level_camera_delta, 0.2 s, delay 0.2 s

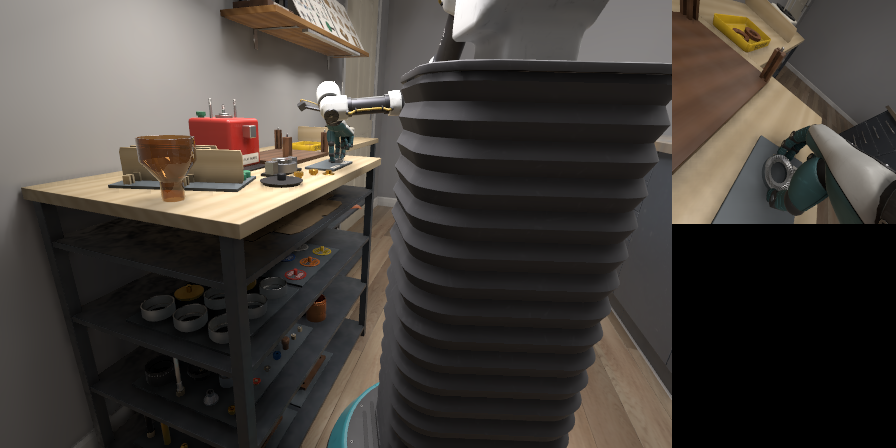R 4 162 1200, 1 100 1, 38 -1 93, 47, tips 15 14 125, 24 76 126, 6 77 125, -10 40 66, -22 39 59. Base. Camera 1025, 1 32 95, 100 -2 0

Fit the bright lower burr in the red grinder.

R500493501500500500483t505548483i497476494m499477493r500500496l501501496 B500500500
